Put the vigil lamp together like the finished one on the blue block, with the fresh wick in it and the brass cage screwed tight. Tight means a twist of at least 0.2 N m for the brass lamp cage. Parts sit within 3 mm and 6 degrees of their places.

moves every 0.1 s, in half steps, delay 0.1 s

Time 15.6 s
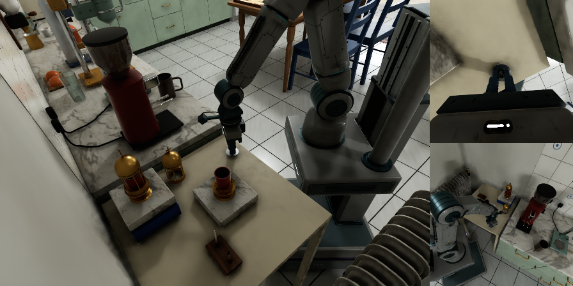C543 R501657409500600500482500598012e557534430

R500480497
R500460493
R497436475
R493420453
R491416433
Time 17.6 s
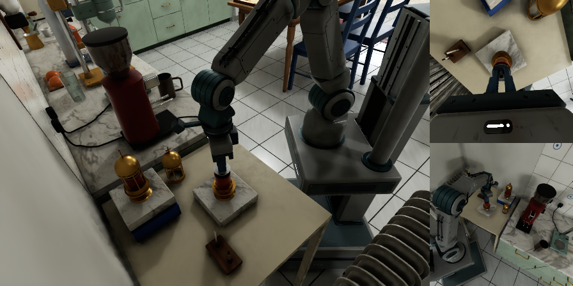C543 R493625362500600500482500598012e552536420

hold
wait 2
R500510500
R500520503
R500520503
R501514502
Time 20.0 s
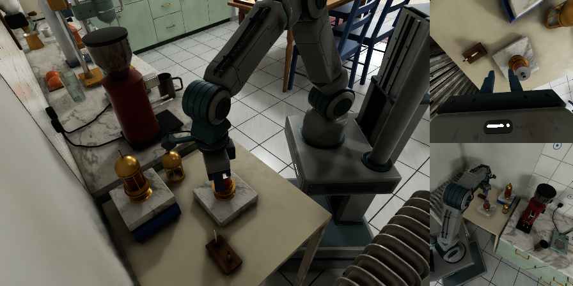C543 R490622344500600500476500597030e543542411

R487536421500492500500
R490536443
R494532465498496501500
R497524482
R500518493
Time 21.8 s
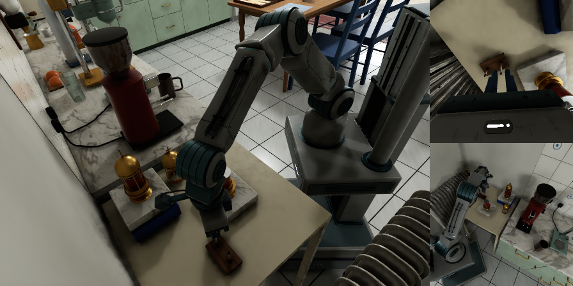C543 R488639325500600500469500595016e532555396

R500502500
hold
hold
hold
R500500500500500500484
hold
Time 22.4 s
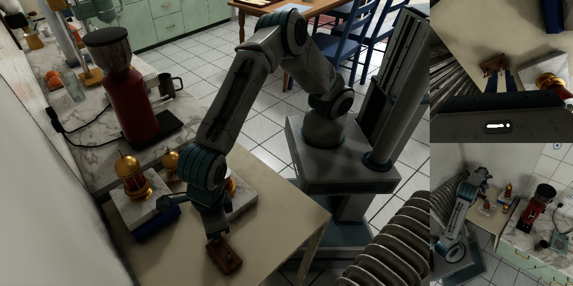C543 R488640324500600500469500595016e532555396

hold
hold
R500496500
R500484500
R501468502
R500456503
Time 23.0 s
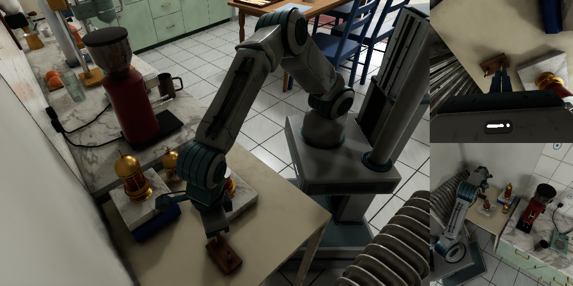C543 R488638324500600500469500595002e532555396

R500448507
R503438525e514478527
R507428547e525464544
R511426569
R513430579
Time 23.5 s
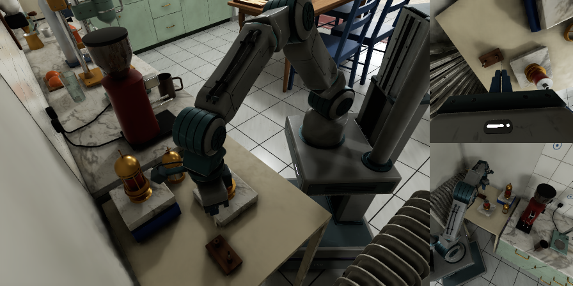C543 R489622331500600500469500595002e536549402

R515438585
R515444588
R514452587
R512462581
R509476563
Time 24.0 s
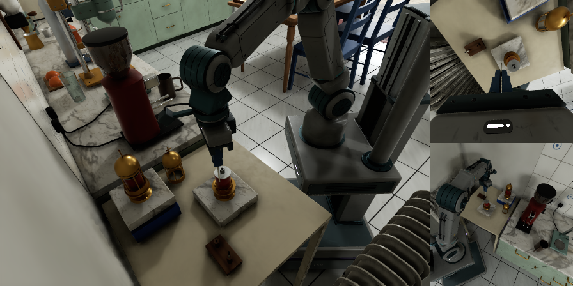C543 R492607353500600499470501595002e550538417

R506490542
R503502525
R502508513
R501508504
R500506500
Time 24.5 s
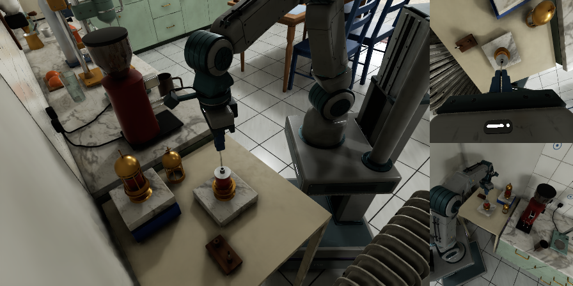C543 R494606362500600500470500595002e557534421

R500504500
hold
hold
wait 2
R498506501
R500512503
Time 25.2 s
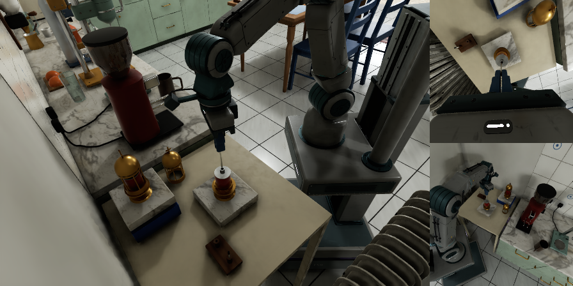C543 R493607362500600500470500595002e556534421

R500516503
R498518501
R500526500
R500532500
R500536500
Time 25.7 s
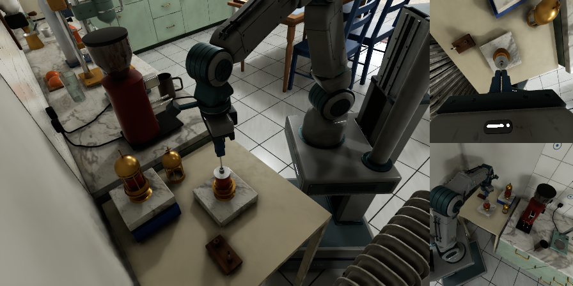C543 R493613362500600500470500595002e556535421

R500536500
R500536500
R500534500
R498532501
R498528501
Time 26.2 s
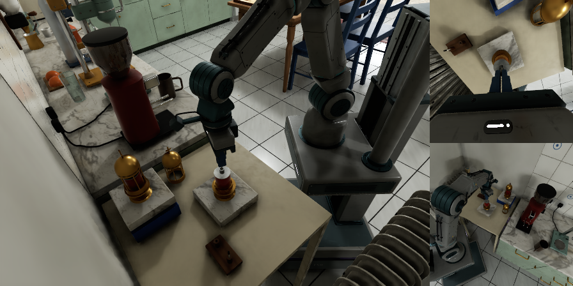C543 R493622362500600500470500595002e553536421

R500520500
R501512502
R501506502
hold
hold
R500500500500500500540
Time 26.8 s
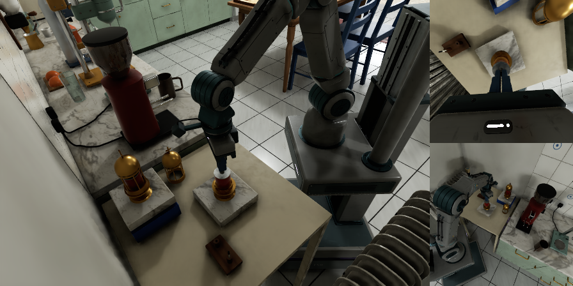C543 R493626362500600500469500595002e552536420

R500500500500500500540
R500500500500500500540
R500500500500500500537
hold
hold
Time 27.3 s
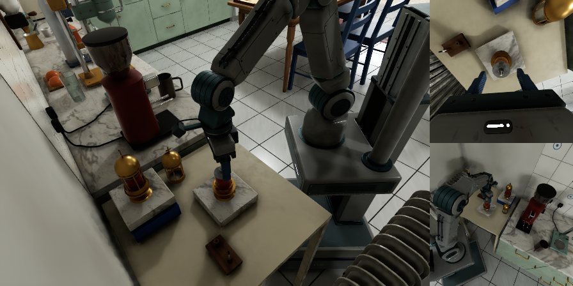C543 R493626362500600500469500595080e552536420

R498488501500498500500
R498466501500496500500
R483446510500482500500
R457434526501460502500
R431444541500438500500
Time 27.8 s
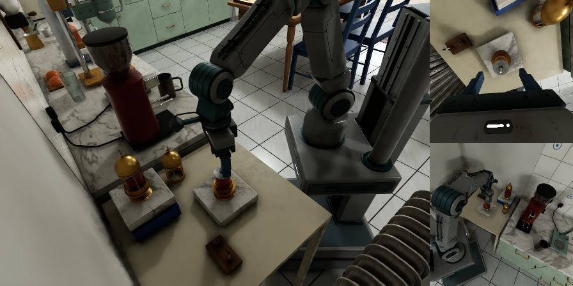C543 R492620363500600500464500593080e553536421

R417464548500424500500
R410490553500418500500
R407506555498416501500
R408518554498418501500e431536531
R410530553501422502500
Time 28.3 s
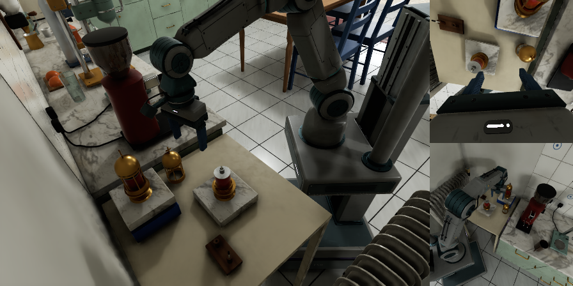C543 R471612375500600500415501552080e542540426

R423538547501436502500
R445538533501456502500
R469532518500476503500
R484526509
R495518504500498500500
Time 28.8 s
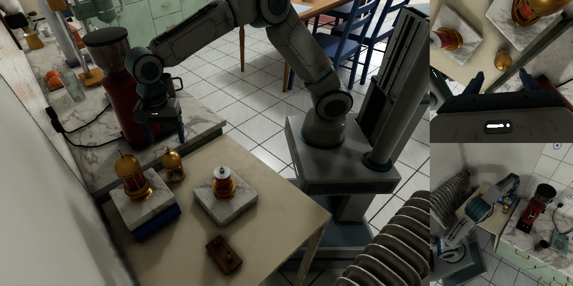C543 R454621385500600500400500505080e528549431

R500510500
R502506499
hold
R500500500
hold
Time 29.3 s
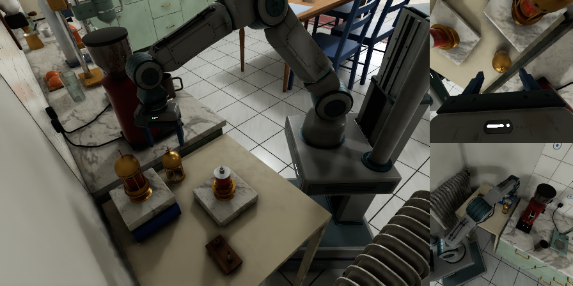C543 R453623386500600500400500504080e527550431

hold
hold
R500516500500500500496
R500536500
R497560500
R497572500
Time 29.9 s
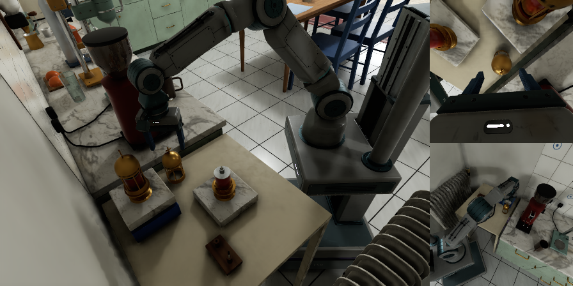C543 R453628385500600500400500504080e526550431

R499570498
R499558498
R500538500
R501522502
hold
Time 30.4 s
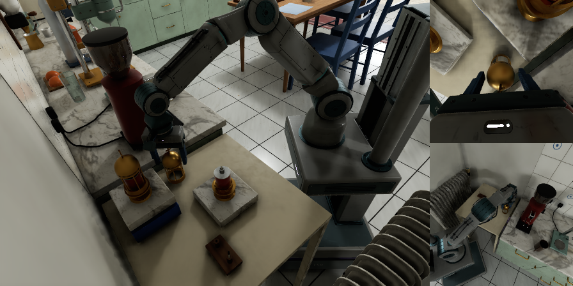C543 R453643385500600500400500504076e521554431

hold
hold
R498500501500500500478
hold
R500500500
hold
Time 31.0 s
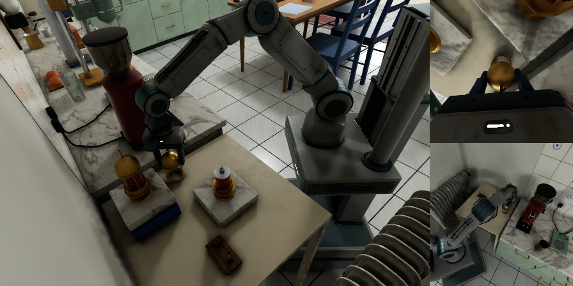C543 R453644385500600500400500504059e521554431

R502488499500498500500
R503466498500494500493
R512436493498478501504
R528412484498456501500
R547402476500436500500
R558408468500424500500
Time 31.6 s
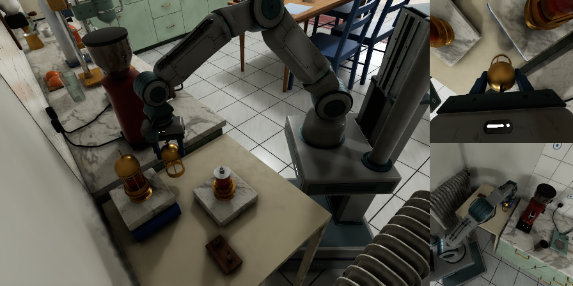C543 R455632384500600499401500488059e526550432

R561418465500418500500
R563426464500416500500
R567432463500416500500e533478508
R572436460500416500500
R578442458500418500500
